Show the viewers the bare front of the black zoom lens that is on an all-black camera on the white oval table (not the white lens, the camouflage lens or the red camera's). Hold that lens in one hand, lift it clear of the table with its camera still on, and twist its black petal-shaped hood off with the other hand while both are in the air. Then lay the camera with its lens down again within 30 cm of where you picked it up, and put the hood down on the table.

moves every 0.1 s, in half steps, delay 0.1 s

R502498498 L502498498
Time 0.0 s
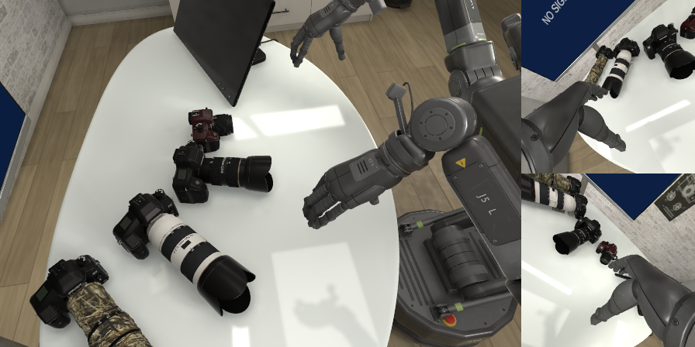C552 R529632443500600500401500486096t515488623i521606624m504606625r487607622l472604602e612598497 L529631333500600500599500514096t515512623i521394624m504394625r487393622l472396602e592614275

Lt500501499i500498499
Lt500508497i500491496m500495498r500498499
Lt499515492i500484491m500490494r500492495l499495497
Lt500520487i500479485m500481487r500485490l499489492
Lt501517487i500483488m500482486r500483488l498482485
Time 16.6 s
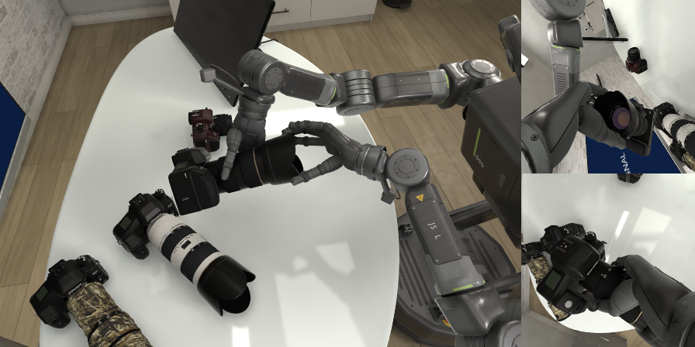C552 R475644360472544415491587548068t520513625i520597624m502594625r487589622l472602603e551641421 L509637365403523491511507401096t516509624i522392623m503398626r487403622l472402605e582645275

R506486503496500504500 L500496500567484508500
L500494500551486508500t500450500r501503500
R508488503498500502500 L506494499529492506500
L512494501512496503500
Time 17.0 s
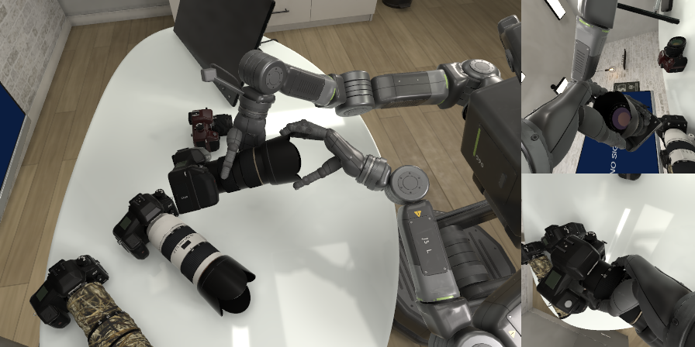C552 R475643360472542414491588546068t521513625i519597624m502594625r487589622l472602603e550642421 L509637365403523491519551416096t516509624i522392623m503398626r487403622l472402605e580668280

L516492501
L518492502t499450500i496531505r501504500
R504488504 L514494501
hold
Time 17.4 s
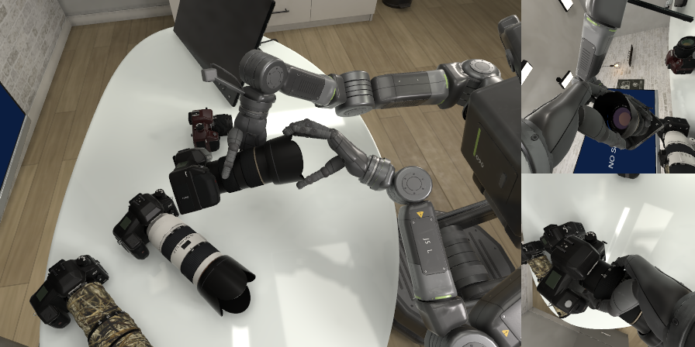C552 R475643360472542414492589545068t520513625i519597624m502594625r487588622l472602603e550643421 L511636365403522491520555419096t516509624i522392623m503398626r487403622l472402605e581670281

hold
Lt498450500m503519499
hold
hold
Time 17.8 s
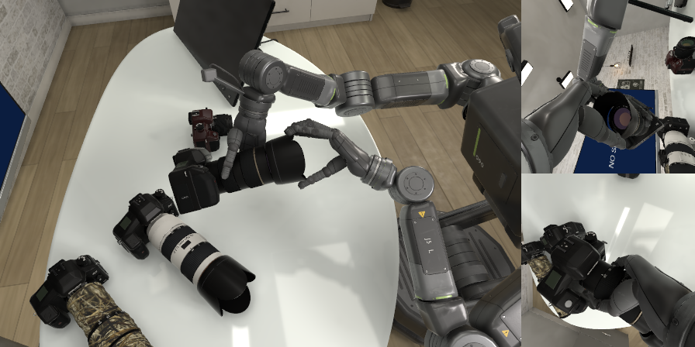C552 R475643360472542414492589545068t520513625i519597624m502594625r487588622l472602603e550642421 L511636365403522491520555419096t516509624i522392623m503398626r487403622l472402605e581671281

L506494501
hold
hold
L504494502
hold
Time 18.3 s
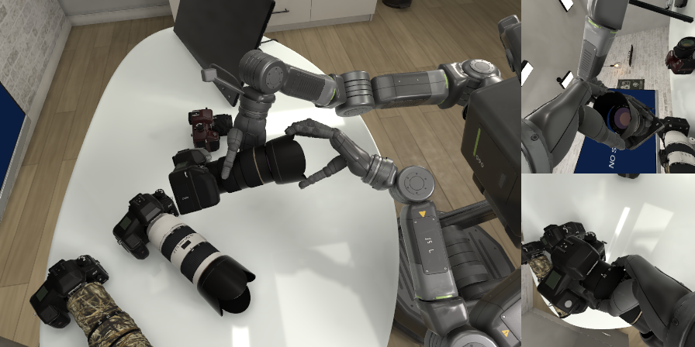C552 R475643360472542414492589545068t520513625i519597624m502594625r487588622l472602603e550643421 L511636365403522491520555419096t514510624i522393624m503399626r487403622l472402605e581671281

hold
Lt499450500r502504500
L518492502
L541486505e500492496
R503492510505500508500 L550488504501498492500t500450501i496529505m503518500r501501500e498484498
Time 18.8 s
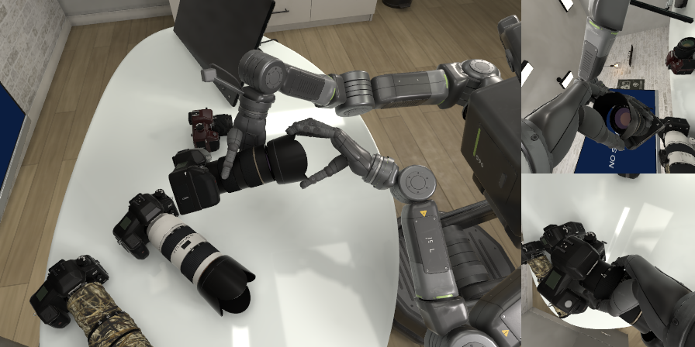C552 R475643360472542413492589545068t520513625i519597624m502594625r487588622l472602603e550642421 L513635365403522491520555419096t513511623i522394624m503399626r488404622l472402605e580670281

R500500520511502509500 L538500497504494478500e494480500
R493514533521504510500 L521512488507492465500e494480502
R486530545529506514500 L509522485509492461500t503449501m503517499r501502501e494482502
R480538554535508515500 L503524484509492461500e494482502
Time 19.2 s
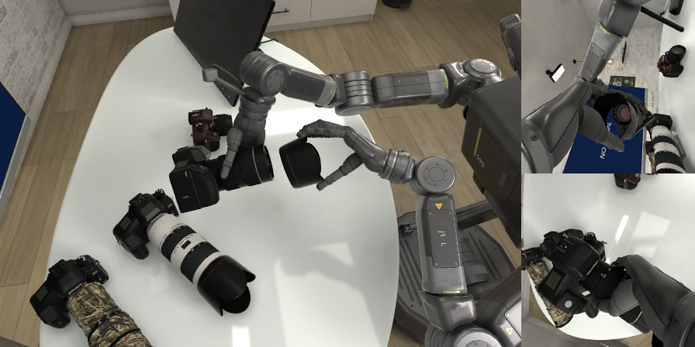C552 R474647364469548418489584553068t520513625i519597624m502594625r487588622l472602603e550643422 L519637364408538488532554422096t512511623i522395624m504400626r488403622l472402605e580667281

R481538556538508517500 L499522484509492461500t504449501i495527504r501504501
R483536556540508517500 L501522484509492459500
R485536555540508517500 L501520484511490459500
R484538553539508515500 L500524482509490461500
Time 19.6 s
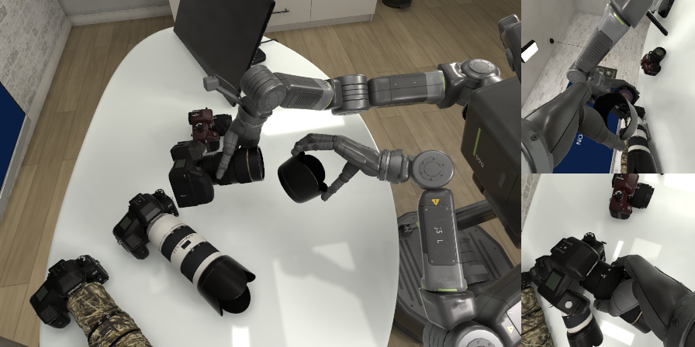C552 R468658375461564434486567573068t520513625i519597624m502594625r487588622l472602603e550647425 L519644361422562487550547427096t514511623i521394624m504400626r488404622l472402605e578663282

R482536552537508515500 L498526482509492461500
R482538554538508517500e497516508 L498532480509492461500
R482538554538508517500e497518510 L498536480509492461500
R482542554540508517500e499520506 L498542482509490461500
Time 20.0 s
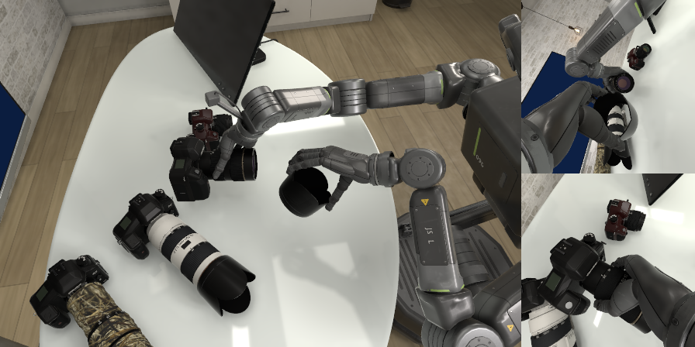C552 R464668385452575453485545588068t519512625i519597624m502594625r486588622l472603603e549651428 L519651357442581487565536433096t514511623i521394624m504400626r488404622l472402605e578662283

R482548552537508515500e498524504 L498548482509490459500
R487554541529508514500e500530502 L498552482509492459500t503449501
R496556522517504509500e502534502 L498552480509492461500
R505548508e502532498 L498552480509492461500
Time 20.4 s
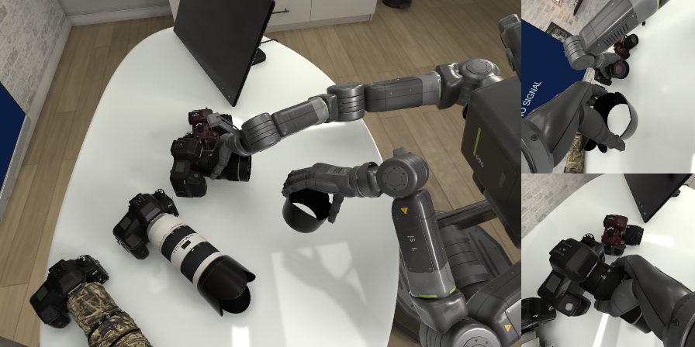C552 R459681395445579473487524596068t518511625i519596625m502594625r486588622l472603603e549656430 L519662354467594490577520439096t514511623i521394624m504400626r488404622l472402605e578664283

R508530501e500522500 L498552480509490461500
R506510501e500510500 L498556482509492465500
R506496501e498504494 L499560488506494475500
R504502500500500500500t500524496i501485501m501491499r501497500e501500492 L499560492503496486500
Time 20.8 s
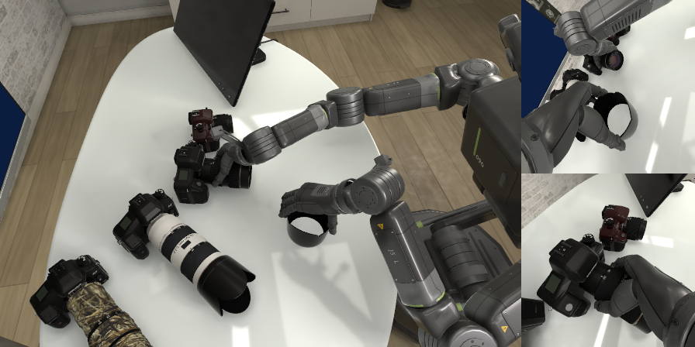C552 R459688395445579473487523596068t518511625i519595625m502593625r486588622l472603603e550661431 L519673350492600495583504444096t515511623i521394624m504400626r488404623l472402605e578667284

Rt499500500i500500501m500501500r500501500l500501500 L502556496
R504498500t499499500i500501500l500501500 L502542498
Rt499499500i500501500m500502500r500502500l500499500 L502530500
Rt499500500i500501500m500502500r500503500 L502516500t501475504i498513503m501508500r500501500
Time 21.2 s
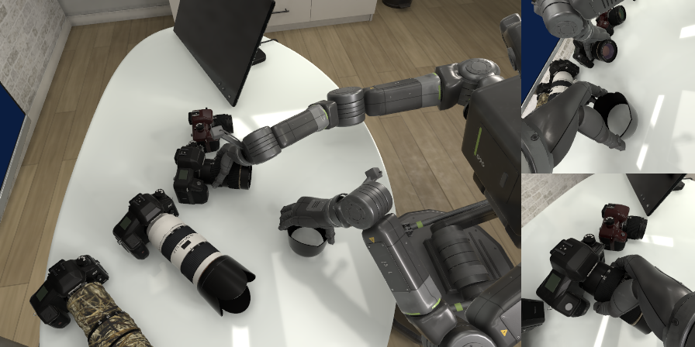C552 R459688395445579473487524596074t518508625i519598625m501595625r486589622l472604603e550661431 L519683349496600495584500446096t515511623i521394624m504400626r488404623l472402605e580673283

Rt500499500i500502500m500503500r500503500 Lt501500500i500499500m500500501r500500501
Rt499492499i501505500m501508500r501509500l500501500 Lt500501500m500499500r500499500l500499499
Rt499484499i502505500m502511500r501513500l500502499 Lt500501500i500498499m500498500r500498500l500498499
Rt499482499m502508500l501501500 Li500498499m500498500r500497500l500497498
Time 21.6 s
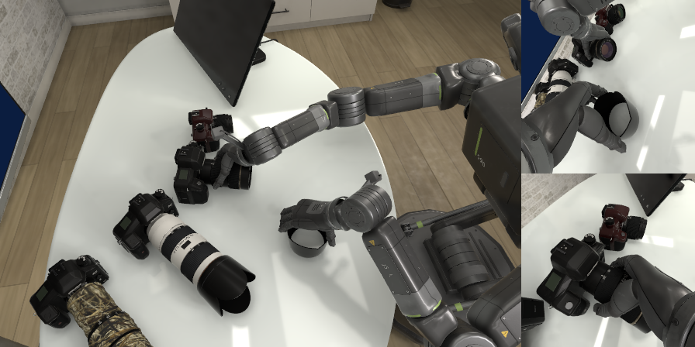C552 R459688395445579473487523596084t517503624i520603624m502601625r487596622l472604602e550661431 L519685349496600495584501446096t515515622i521393624m504398626r487403623l472402605e581674283

Rt499487499i501503500m502503500r500508499 Lt500501500i500497499m500497500r500497500l500496498
Ri500501500l500501499 Lt500507496i501490494m500491496r500487496l500491494
Lt499511493i501485490m500487493r500487495l499485489
Lt500507495i501486491r500487495l500488491
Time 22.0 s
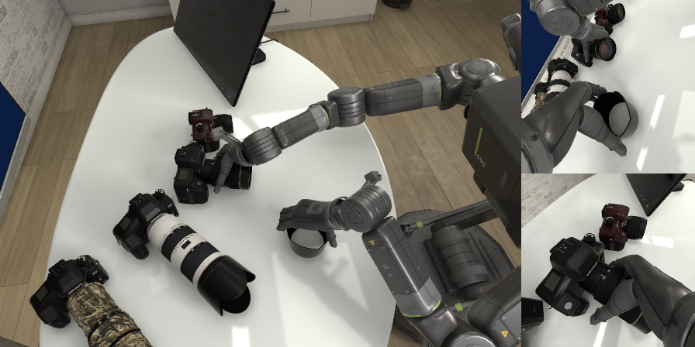C552 R459689395445579473487523596096t516488623i521607624m504607625r487606621l473604602e550662431 L519685349496600495584501446096t515520620i521388621m504392624r487394621l472394601e581674283

Ri500499501l500500501 Lt500501499i500497497r500492496l500495496
Rl499500500 Li500504502r500495497
Ri500498501l500498501 Ll500501501
Rl499500500 Lt500500499l500501501
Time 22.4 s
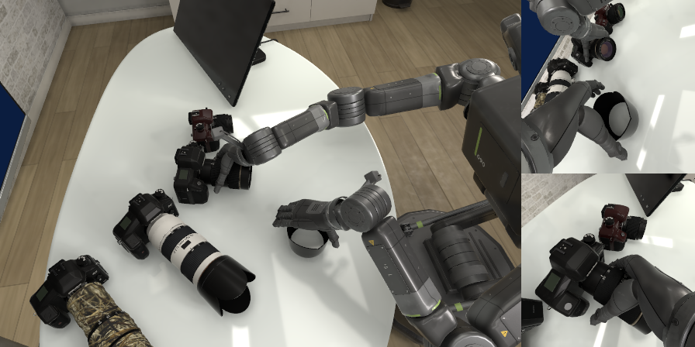C552 R459689395445579474487523596096t515487623i521606624m504607625r487607621l472603603e550661431 L519685349496600495584501446096t515523618i521382617m503384619r487384616l472386594e581674283

Rl499503498
Rl499503498
Ri500501500l499503498
Rl499503498
Rl499504498 Ll500499500
hold
Ri501500500
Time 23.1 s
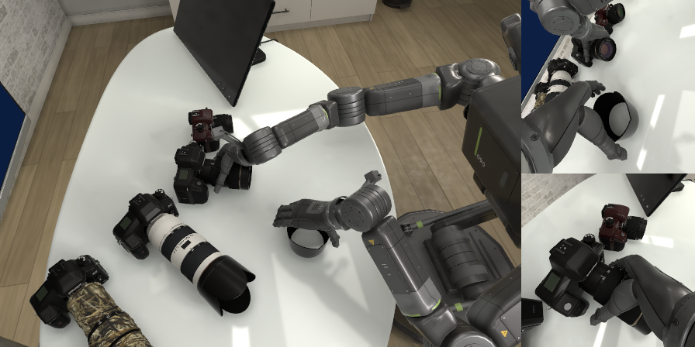C552 R459689395445579473487523596096t515487623i521606624m504607625r487607621l472604602e550662431 L519685349496600495584501446096t515523617i521384618m503384619r487383615l472386595e581674283

Rl501500500
Rl501499501 L500498500
hold
hold
hold
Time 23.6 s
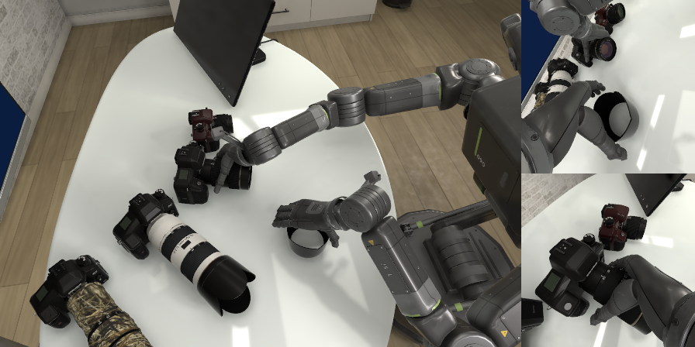C552 R459689395445579474487523596096t515487623i521606624m504607625r487607621l472605602e550662431 L518685349496600495584501446096t515523617i521384618m503384619r487383615l472386595e581674283

R502486506 L502476500
R505474512 L502452500
R509454511 L502420502
R515440507i499501499 L502406502
R520430502 L502410502
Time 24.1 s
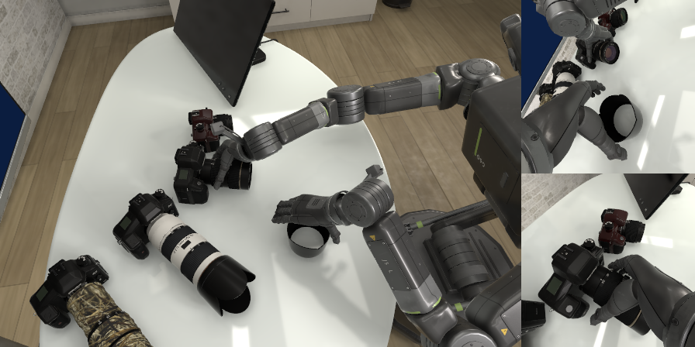C552 R460685396445579473487523596096t515487623i522604625m504607625r487607621l472605602e550660432 L518678349496600495584501446096t515523617i521384618m503384619r487383615l472386595e579670284

R526426500 L502432500
R530426498 L502462502
R532426497e496466504 L502484500
R534430497e498466504
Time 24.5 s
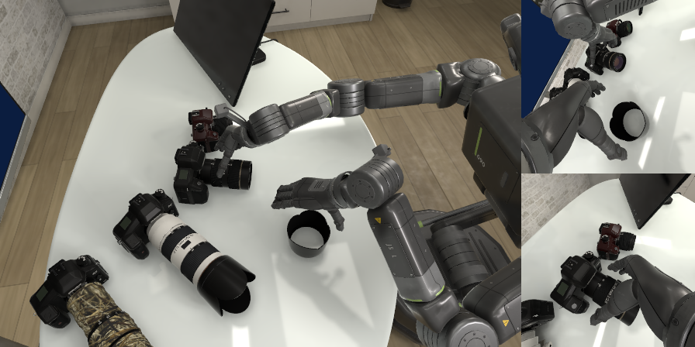C552 R464671396445579474487523596096t515487623i520601626m504607625r487607621l472605602e549655433 L518664349496600495584501446096t515523617i521384618m503384619r487383615l472386595e576662286

R532438497e498470502
R526450496e500478498
R518466498e500484498
R510480499
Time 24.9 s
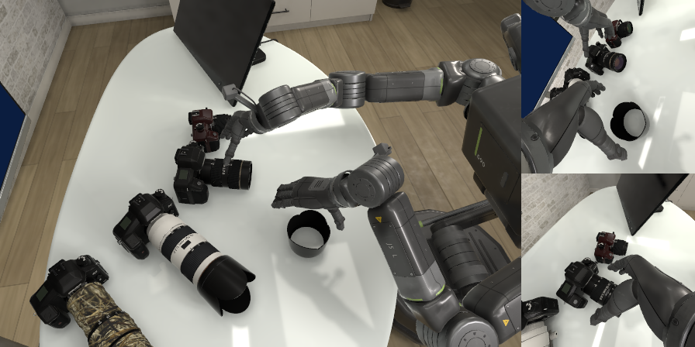C552 R470659396445579474487523596096t515487623i520601626m504607625r487607621l472605602e549649435 L518664349496600495584501446096t515523617i521384618m503384619r487383615l472386595e576662286

hold
hold
hold
R502498502
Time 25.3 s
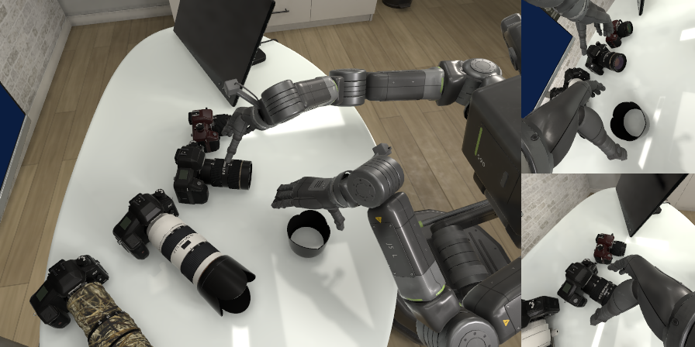C552 R471657396445579474487523596096t515487623i520601626m504607625r487607621l472605602e549648435 L518664349496600495584501446096t515523617i521384618m503384619r487383615l472386595e576662286

hold
hold
hold
hold
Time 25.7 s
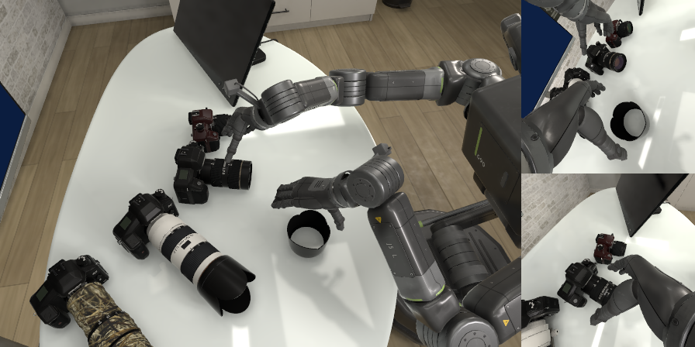C552 R471657396445579474487523596096t515487623i520601626m504607625r487607621l472605602e549648435 L518664349496600495584501446096t515523617i521384618m503384619r487383615l472386595e576662286

hold
hold
